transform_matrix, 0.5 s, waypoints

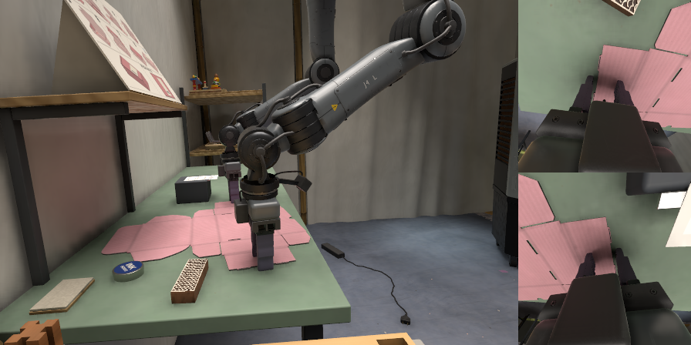R 348 -232 15, 0 9 -100, 5 -100 -9, 40. L 326 229 15, 0 -9 -100, 5 -99 9, 41. Base. Camera 396 766 268, -13 -98 -17, -99 14 -6
right matrix: 0.999 0.047 -0.005 0.348 0.047 -0.995 0.086 -0.232 -0.001 -0.087 -0.996 0.015; gripper: 0.040
left matrix: 0.998 0.055 0.005 0.326 0.055 -0.995 -0.088 0.229 0.000 0.089 -0.996 0.015; gripper: 0.041
base: 0.000 0.000 0.000

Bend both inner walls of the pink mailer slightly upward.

right matrix: 0.999 0.050 -0.001 0.347 0.050 -0.994 0.096 -0.213 0.004 -0.096 -0.995 0.027
left matrix: 0.999 0.053 0.008 0.327 0.054 -0.994 -0.097 0.213 0.003 0.097 -0.995 0.027; gripper: 0.040
